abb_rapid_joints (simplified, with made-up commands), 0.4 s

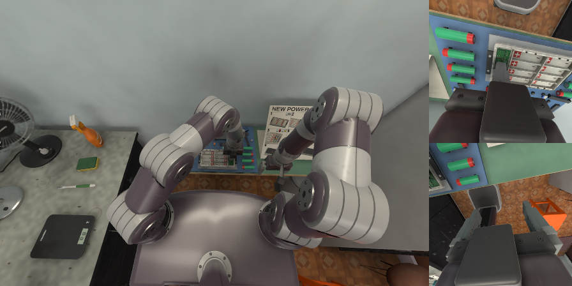R joints 15 1 65 105 0 9 -15, 289 -250 1002, 0 0 -100, 1 -100 0, 94. L joints -38 54 26 78 1 23 -142, 392 -76 925, 0 0 -100, -1 100 0, 0. Torso joints 872. Base. Camera 5 2 1732, 50 1 -86, 3 -100 0
T_ROB_R: MoveAbsJ [14.9,1.5,64.5,105.4,0.1,8.6,-15.5], v10, fine, tool0;
T_ROB_R: g_MoveTo 94.0;
T_ROB_L: MoveAbsJ [-38.3,53.6,25.9,78.0,0.8,22.6,-142.0], v10, fine, tool0;
T_ROB_L: g_MoveTo 0.0;
Set_torso [872.3];
Set_base [0.0,0.0,0.0];

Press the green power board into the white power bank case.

T_ROB_R: MoveAbsJ [14.9,1.2,64.4,105.6,0.1,8.8,-15.5], v10, fine, tool0;
T_ROB_L: MoveAbsJ [-38.4,52.8,26.2,78.8,0.6,22.3,-141.6], v10, fine, tool0;
Set_torso [871.1];
Set_base [0.2,-0.2,0.0];
